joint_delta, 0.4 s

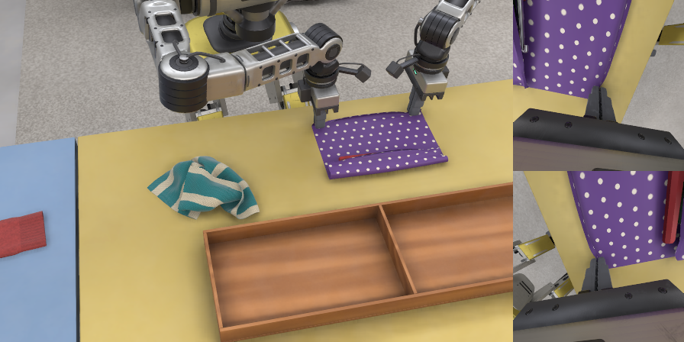R joints 94 8 -95 112 -90 81 23, 299 49 13, 1 5 -100, 99 -16 0, 2. L joints 116 69 -122 128 -86 76 -43, 335 259 13, 0 -5 -100, -99 16 -1, 2. Torso joints 279. Base. Camera 1155 -414 973, -61 23 -76, 35 94 0

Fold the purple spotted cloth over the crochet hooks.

R497503496498497497495503 L494496498494497494498503 B500500500
